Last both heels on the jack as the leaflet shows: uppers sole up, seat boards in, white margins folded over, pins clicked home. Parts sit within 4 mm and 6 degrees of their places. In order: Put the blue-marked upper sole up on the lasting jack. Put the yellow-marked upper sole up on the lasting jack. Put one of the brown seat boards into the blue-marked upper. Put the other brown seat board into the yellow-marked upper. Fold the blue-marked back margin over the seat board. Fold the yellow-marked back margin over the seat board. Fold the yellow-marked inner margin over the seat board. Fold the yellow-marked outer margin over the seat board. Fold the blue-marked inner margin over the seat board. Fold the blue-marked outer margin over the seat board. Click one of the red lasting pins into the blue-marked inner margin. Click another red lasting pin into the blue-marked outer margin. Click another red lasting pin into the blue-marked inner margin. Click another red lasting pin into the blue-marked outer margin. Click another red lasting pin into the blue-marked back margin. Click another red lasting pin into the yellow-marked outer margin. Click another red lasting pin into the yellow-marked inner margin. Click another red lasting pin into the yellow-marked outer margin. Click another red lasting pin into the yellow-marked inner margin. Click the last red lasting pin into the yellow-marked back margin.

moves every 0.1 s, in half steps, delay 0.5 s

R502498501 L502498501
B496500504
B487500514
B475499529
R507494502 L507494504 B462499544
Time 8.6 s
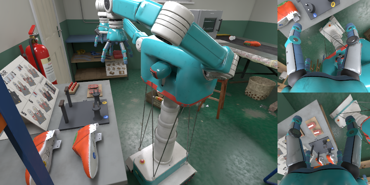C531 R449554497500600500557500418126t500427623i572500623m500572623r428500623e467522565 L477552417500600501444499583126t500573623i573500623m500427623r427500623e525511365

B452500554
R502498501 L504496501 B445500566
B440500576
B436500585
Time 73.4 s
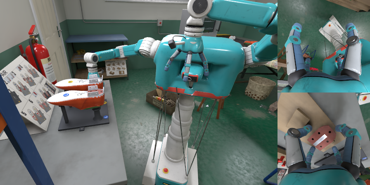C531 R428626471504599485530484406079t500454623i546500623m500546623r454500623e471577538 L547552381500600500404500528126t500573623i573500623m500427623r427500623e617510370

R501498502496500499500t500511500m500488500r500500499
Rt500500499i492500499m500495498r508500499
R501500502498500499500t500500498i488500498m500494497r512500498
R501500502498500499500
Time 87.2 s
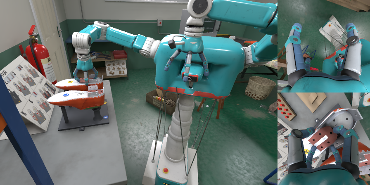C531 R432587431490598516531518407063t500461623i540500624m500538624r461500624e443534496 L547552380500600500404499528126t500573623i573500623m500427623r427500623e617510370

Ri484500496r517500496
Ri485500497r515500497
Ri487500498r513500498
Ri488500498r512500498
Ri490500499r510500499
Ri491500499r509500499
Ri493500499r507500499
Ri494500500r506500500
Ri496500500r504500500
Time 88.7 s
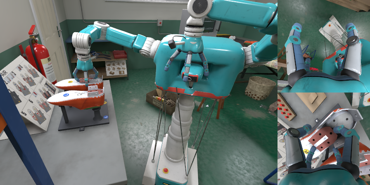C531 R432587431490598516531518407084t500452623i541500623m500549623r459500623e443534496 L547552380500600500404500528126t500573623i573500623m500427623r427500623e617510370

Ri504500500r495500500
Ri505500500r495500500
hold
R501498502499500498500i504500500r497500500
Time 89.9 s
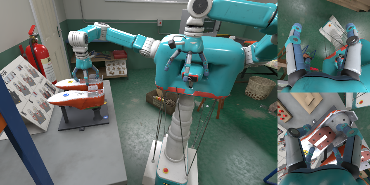C531 R433586431501599513532512406084t500452623i549500623m500549623r451500623e443535497 L547552380500600500404500528126t500573623i573500623m500427623r427500623e617510370

R521498509501500496500
R521498507501500496500
R521498507
R521498507
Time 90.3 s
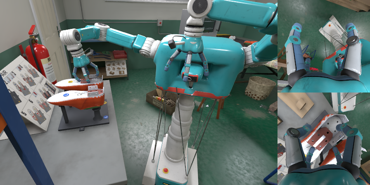C531 R434584432522597509532502405084t500452623i548500623m500549623r451500623e443536498 L547552380500600500404500528126t500573623i573500623m500427623r427500623e617510370

R521498509
R519500509
R514500507
R509498504
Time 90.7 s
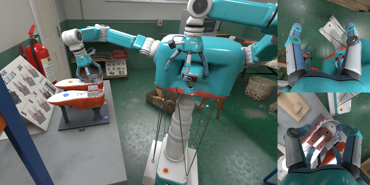C531 R439584434526596510532501405084t500452623i548500623m500549623r451500623e443538500 L547552380500600500404500528126t500573623i573500623m500427623r427500623e617510370

hold
hold
hold
hold
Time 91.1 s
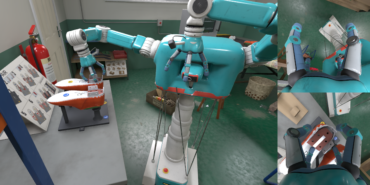C531 R443584435526596510532501405084t500452623i548500623m500549623r451500623e443540502 L547552380500600500404500528126t500573623i573500623m500427623r427500623e617510370

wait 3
R496472499
R493448498
R497446497495490504500
R507456496490478509500
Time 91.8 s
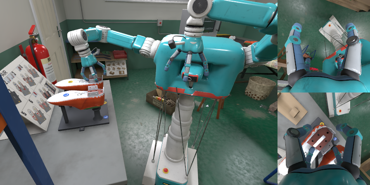C531 R444584435526596510532501405084t500452623i548500623m500549623r451500623e443540503 L547552380500600500404500528126t500573623i573500623m500427623r427500623e617510370

R523470492485462514500
R539480483482448519500
R544490480485444521500
R544498480487446520500
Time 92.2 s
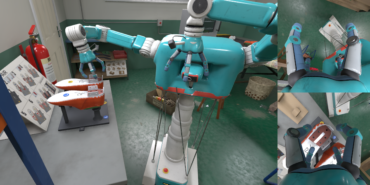C531 R443579435526596510532501405084t500452623i548500623m500549623r451500623e443539502 L547552380500600500404500528126t500573623i573500623m500427623r427500623e617510370

R535500484490458517500
R525500491495472512500
R514500496497486505500
hold
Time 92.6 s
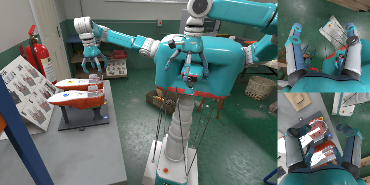C531 R449572432512599504561496421084t500452623i548500623m500549623r451500623e443540501 L547552380500600500404500528126t500573623i573500623m500427623r427500623e617510370

hold
hold
B498500505
B494500519
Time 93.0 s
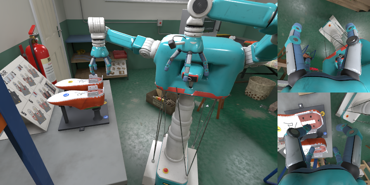C531 R455573429500600500580500440084t500452623i548500623m500549623r451500623e442538499 L547552380500600500404500528126t500573623i573500623m500427623r427500623e617510370

R502496501 B489500536
B486501545
L502498501 B487502542
B492503530
hold
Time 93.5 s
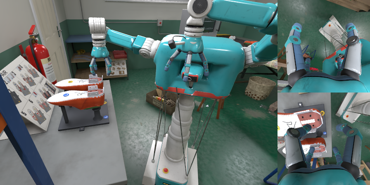C531 R455573429500600500581500441084t500452623i548500623m500549623r451500623e442538499 L547552380500600501404500528126t500573623i573500623m500427623r427500623e618510371

R498500501 L498498499
hold
hold
hold
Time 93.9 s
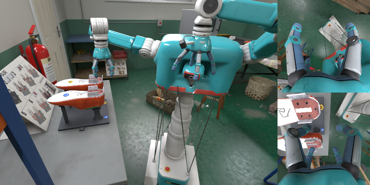C531 R460573422500600499586500449084t500452623i548500623m500549623r451500623e440538490 L556552383500600500402500518126t500573623i573500623m500427623r427500623e627510379

hold
hold
R501496502
hold
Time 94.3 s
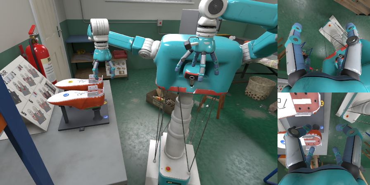C531 R461573418500600500588500452084t500452623i548500623m500549623r451500623e439538487 L558552382500600500401500515126t500573623i573500623m500427623r427500623e629510381

hold
B500500500
hold
hold
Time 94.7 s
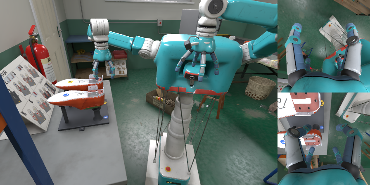C531 R461573418500600500588500452084t500452623i548500623m500549623r451500623e439538486 L558552382500600500401500515126t500573623i573500623m500427623r427500623e629510381

hold
hold
hold
hold
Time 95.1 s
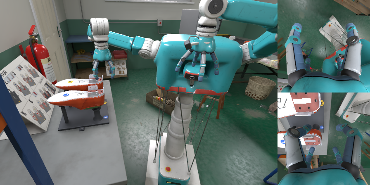C531 R461573418500600500588500452084t500452623i548500623m500549623r451500623e439538486 L558552382500600500401500515126t500573623i573500623m500427623r427500623e629510381

hold
R501498504
hold
hold
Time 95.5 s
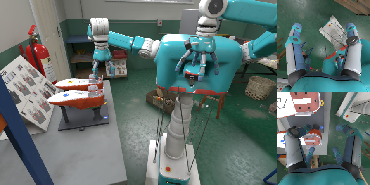C531 R461573418500600500588500452084t500452623i548500623m500549623r451500623e439538486 L558552382500600500401500515126t500573623i573500623m500427623r427500623e629510381

hold
R494504485501480502500
R485510469501456502500
R482512457501438504500
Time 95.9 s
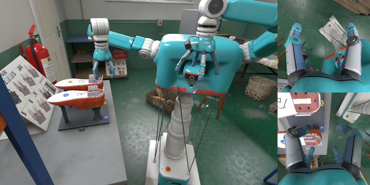C531 R461573418500600500588500452084t500452623i548500623m500549623r451500623e439538486 L558552382500600500401500515126t500573623i573500623m500427623r427500623e629510381

R481514453500430506500
R482514455500430506500
R483512459501436504500
R485508467501452502500
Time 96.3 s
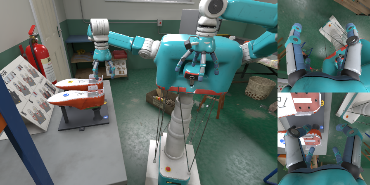C531 R460574417500600500590500457084t500452623i548500623m500549623r451500623e439538486 L558552382500600500401500515126t500573623i573500623m500427623r427500623e629510381

R489506476499468502500
R495502489499484502500
hold
hold
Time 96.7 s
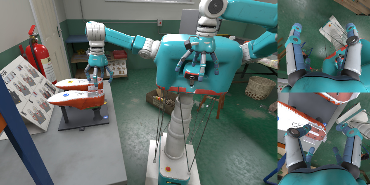C531 R456577407496600499600504504084t500452623i548500623m500549623r451500623e440531479 L558552382500600500401500515126t500573623i573500623m500427623r427500623e629510381

hold
hold
hold
hold
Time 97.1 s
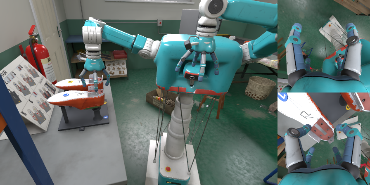C531 R453579402495600498595506529084t500452623i548500623m500549623r451500623e441528475 L558552382500600500401500515126t500573623i573500623m500427623r427500623e629510381

R501508502
R501520504502498499500
R499524504
R497522503502500499500
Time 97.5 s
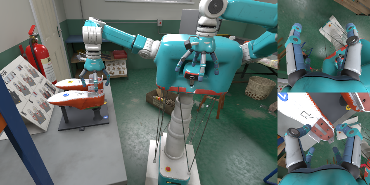C531 R453579402495600498595506529084t500452623i548500623m500549623r451500623e441528475 L558552382500600500401500515126t500573623i573500623m500427623r427500623e629510381

R487512499
R478502494
R473498493
R471496493
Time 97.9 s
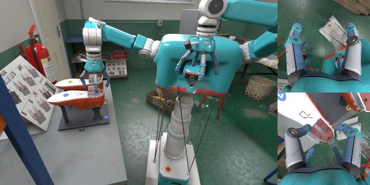C531 R453581402495600499595505530084t500452623i548500623m500549623r451500623e441528475 L558552382500600500401500515126t500573623i573500623m500427623r427500623e629510381

R471492493m500496500
R473492493m500493500
R484500496m500491500
R494510500m500490500
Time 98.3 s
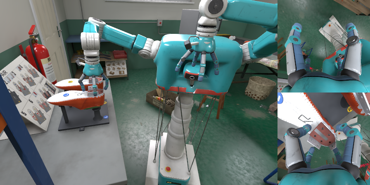C531 R451584401495600499595505530084t500452623i548500623m500549623r451500623e441528474 L558552382500600500401500515126t500573623i573500623m500427623r427500623e629510381

R498514501m500490500
R501512502m500490500
R501508502
hold
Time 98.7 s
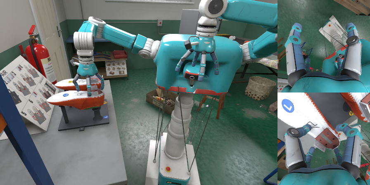C531 R445584400495600500595505530090t500452623i548500623m500555623r451500623e441527473 L558552382500600500401499515126t500573623i573500623m500427623r427500623e629510381

hold
R499500502m500494501
R503478503
R507454504m500496501
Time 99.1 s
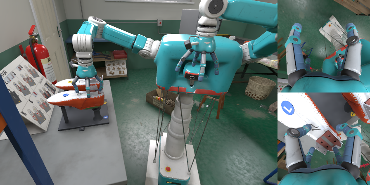C531 R445586400495600499595505530084t500452623i548500623m500549622r451500623e441527473 L558552382500600500401499515126t500573623i573500623m500427623r427500623e629510381

R509452512m500502500
R504466524m500505500
R499480548m500505500
R497490573e488556563
R497496590e491572575
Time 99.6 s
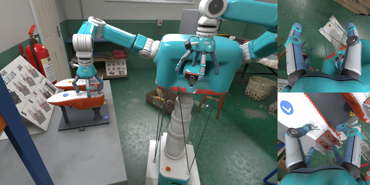C531 R445585400495600500595504530079t500451623i548500623m500544623r451500623e441527473 L558552382500600500401500515126t500573623i573500623m500427623r427500623e629510381

R496500599e498580575
R495502597501500502500e507572579
R496504590e516552574
R499502573e518532557
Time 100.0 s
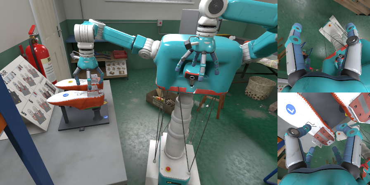C531 R446577405495600499595505530082t500451623i548500623m500547623r451500623e440532478 L558552382500600500401499515126t500573623i573500623m500427623r427500623e629510381

R499500550e515516541
R499498525500500500500e509508526
R500498508e504498507
Re501496502
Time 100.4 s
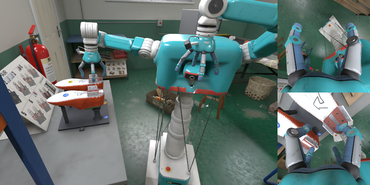C531 R445578425495600499595505531083t500451623i548500623m500548623r451500623e439548495 L558552382500600500401500515126t500573623i573500623m500427623r427500623e629510381

hold
hold
hold
hold
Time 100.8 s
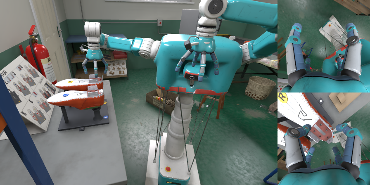C531 R445578436495600499595505531083t500451623i548500623m500548623r451500623e443553505 L558552382500600500401500515126t500573623i573500623m500427623r427500623e629510381

R499510498
R501524496
R501530496502500499500
R499526496
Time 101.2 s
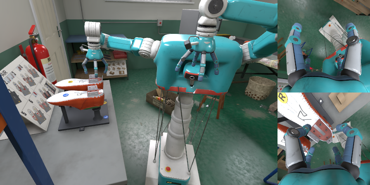C531 R445578436495600499595505531083t500451623i548500623m500548623r451500623e443552505 L558552382500600500401500515126t500573623i573500623m500427623r427500623e629510381

R488516495
R478504494
R473496491
R473494491
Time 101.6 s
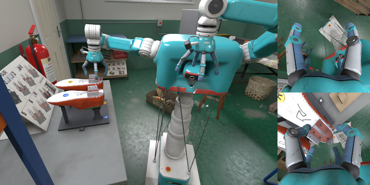C531 R445582436495600499595505531083t500451623i548500623m500548623r451500623e443553506 L558552382500600500401500515126t500573623i573500623m500427623r427500623e629510381

R473492493
R476492494m500493500
R482500496m500491500
R493510498m500488500
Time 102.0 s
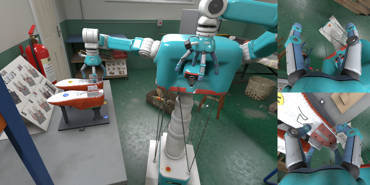C531 R442585434495600500595504531086t500451623i548500623m500551623r451500623e443553505 L558552382500600500401499515126t500573623i573500623m500427623r427500623e629510381

R498514501m500487500
R501514502m500487500
Rm500488500
hold
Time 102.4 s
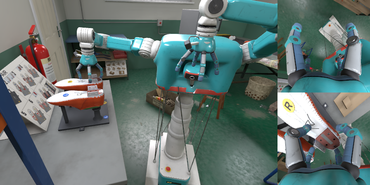C531 R437584432495600500595505531092t500451623i548500623m500556623r451500623e442552504 L558552382500600500401499515126t500573623i573500623m500427623r427500623e629510381

Rm500491501
R498504501
R503496503m500491502
R512488505m500492502
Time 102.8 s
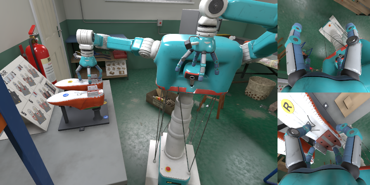C531 R437586432496600500595504531085t500452623i548500623m500549622r451500623e442552504 L558552382499600500401499515126t500573623i573500623m500427623r427500623e629510381

R532488510497498497500m500498501
R544490511495498489500m500505500
R534494501493500489500m500507499
R517496485492500494500
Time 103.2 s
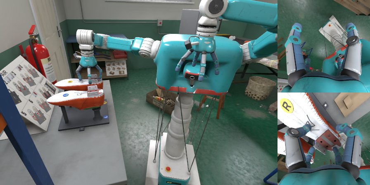C531 R437586432496600500595504531083t500451623i548500623m500548622r451500623e442552504 L558552382499600500401499515126t500573623i573500623m500427623r427500623e629510381

R510498475
R509500473
R510502475i499500500
R508504477i496500501
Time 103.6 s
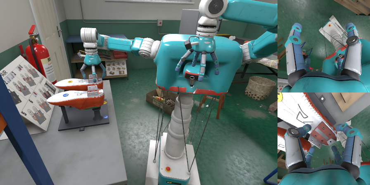C531 R443584434501600497595500532079t500451623i548500623m500544624r451500623e443554505 L558552382500600500401499515126t500573623i573500623m500427623r427500623e629510381

R507506479i493500501
R506508484i490500501
R505508486i488500501
R504508491i484500501
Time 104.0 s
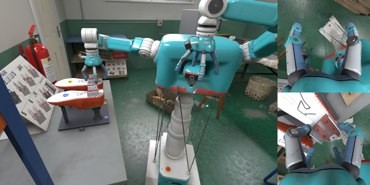C531 R446585429502600495595500531084t500451623i553500622m500548623r451500623e442553503 L558552382500600500401500515126t500573623i573500623m500427623r427500623e629510381

R501508496i481500501
R501504502i478500501
R498496507i476500501
R495488514i484500500e505506517
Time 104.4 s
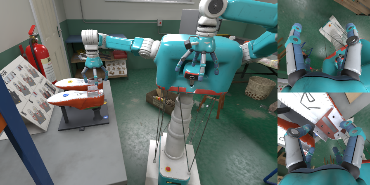C531 R447586426501600496595500531084t500452623i559500622m500548623r451500623e440550499 L558552382500600500401499515126t500573623i573500623m500427623r427500623e629510381

R492490523502500501500i488500500
R491496534509500504500i505500500
R488498539513500503500i510500500
R488494539514500505500i510500500
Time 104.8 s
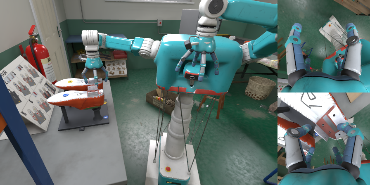C531 R447586425501600496595500531084t500452623i550500623m500548623r451500623e440550499 L558552382500600500401499515126t500573623i573500623m500427623r427500623e629510381

R489494536512500505500
R491496534509500504500
R492498531i502500500
R491498529
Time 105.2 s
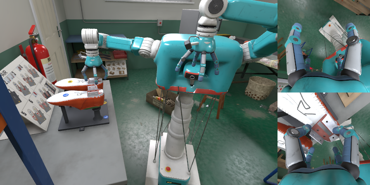C531 R445585431500600500595500531084t500451623i540500623m500548623r451500623e441551501 L558552382500600500401500515126t500573623i573500623m500427623r427500623e629510381

R491500529r501500500
R491504529r504500500
R493506527502502499500r507500500
R494508522r510500501
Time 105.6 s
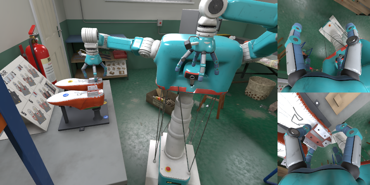C531 R443584437498600507595500532084t500451623i548500623m500548623r451500623e442552504 L558552382500600500401500515126t500573623i573500623m500427623r427500623e629510381

R495508518r512500501
R495508514r516500501
R496508509r520500502
R499506502r523500502
